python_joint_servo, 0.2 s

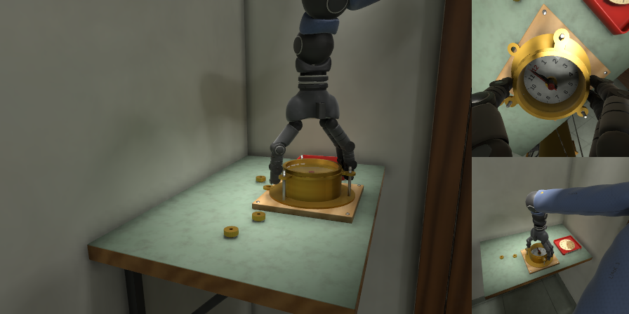R joints 125 20 -116 111 -66 26 -83, 682 -14 63, 0 0 -100, -15 -99 0, 138, tips 0 -81 176, 15 80 178, -15 79 178. Torso joints 450. Base. Camera 41 374 279, 92 -31 -23, -33 -94 -3
arm.servo_j([2.184, 0.354, -2.022, 1.944, -1.160, 0.447, -1.442])
arm.gripper.move(0.138)
arm.move_thumb(0.000, -0.081, 0.176)
arm.move_index(0.015, 0.080, 0.178)
arm.move_middle(-0.015, 0.079, 0.178)
torso.move(0.450)
base.move(0.000, 0.000, 0.000)

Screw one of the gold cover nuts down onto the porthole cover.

arm.servo_j([2.202, 0.356, -2.012, 1.937, -1.173, 0.471, -1.450])
arm.gripper.move(0.144)
arm.move_thumb(0.000, -0.084, 0.177)
arm.move_index(0.015, 0.083, 0.178)
arm.move_middle(-0.015, 0.082, 0.178)
